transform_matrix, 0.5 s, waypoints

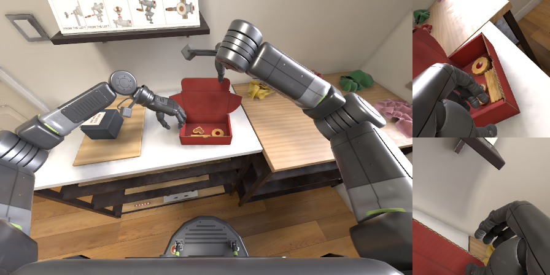R 582 -50 269, 36 0 -93, 93 0 36, 36, tips 15 22 125, 21 72 126, 4 73 126, -12 73 122, -27 75 109. L 484 128 103, 0 -7 -100, -10 99 -7, 31, tips 15 -24 125, 21 -69 125, 4 -70 125, -13 -70 121, -27 -73 109. Base. Camera 106 0 536, 59 0 -80, -1 -100 0
right matrix: 0.002 0.933 0.361 0.582 1.000 -0.001 -0.003 -0.050 -0.002 0.361 -0.933 0.269; gripper: 0.036; thumb: 0.015 0.022 0.125; index: 0.021 0.072 0.126; middle: 0.004 0.073 0.126; ring: -0.012 0.073 0.122; little: -0.027 0.075 0.109
left matrix: -0.995 -0.100 -0.001 0.484 -0.099 0.993 -0.067 0.128 0.007 -0.066 -0.998 0.103; gripper: 0.031; thumb: 0.015 -0.024 0.125; index: 0.021 -0.069 0.125; middle: 0.004 -0.070 0.125; ring: -0.013 -0.070 0.121; little: -0.027 -0.073 0.109
base: 0.000 0.000 0.000

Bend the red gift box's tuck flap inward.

right matrix: 0.000 0.940 0.340 0.588 1.000 0.000 -0.002 -0.028 -0.002 0.340 -0.940 0.268; middle: 0.004 0.072 0.126
left matrix: -0.999 -0.039 0.001 0.487 -0.039 0.995 -0.090 0.129 0.002 -0.090 -0.996 0.097; thumb: 0.015 -0.024 0.124; ring: -0.013 -0.070 0.122; little: -0.027 -0.072 0.109
